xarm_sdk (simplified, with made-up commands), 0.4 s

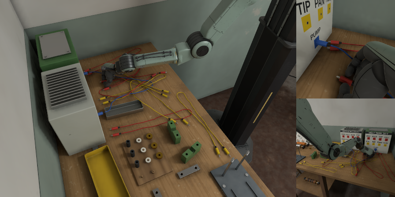R 763 -86 -1, 43 7 -90, 16 -99 0, 8, tips 22 37 129, 24 76 131, 8 52 89, -13 48 80. Base. Camera 647 813 827, -10 -66 -74, -99 15 -1
arm.set_servo_cartesian([762.5, -85.8, -0.7, -180.0, -26.0, 9.1])
arm.set_gripper_position(60)
arm.move_thumb(21.9, 36.9, 128.7)
arm.move_index(23.5, 75.9, 130.7)
arm.move_middle(8.2, 52.4, 89.4)
arm.move_ring(-13.4, 48.2, 79.7)
base.move(0.0, 0.0, 0.0)

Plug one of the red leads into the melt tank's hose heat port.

arm.set_servo_cartesian([759.3, -85.7, 0.1, -180.0, -26.0, 6.2])
arm.set_gripper_position(56)
arm.move_thumb(21.7, 37.4, 128.9)
arm.move_index(23.5, 75.8, 130.6)
arm.move_middle(7.4, 52.2, 90.1)
arm.move_ring(-13.8, 48.2, 79.7)
